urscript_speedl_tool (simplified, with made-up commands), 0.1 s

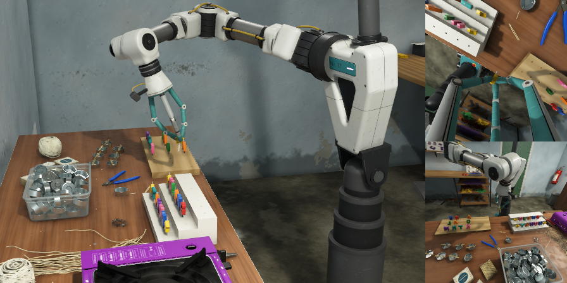R -98 495 1538, 34 94 6, -22 2 97, 5, tips 0 -15 199, 5 2 198, -6 2 199. Base. Camera 647, 0 31 95, 100 0 0

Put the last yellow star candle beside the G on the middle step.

speedl(in_tool([0.069, -0.225, -0.026, -0.36, -0.05, -0.99]), a=5)
rq_move(255)
set_thumb([0.000, 0.000, 0.000])
set_index([0.000, 0.000, 0.000])
set_middle([0.000, 0.000, 0.000])
set_base([0.000, 0.000, 0.00])
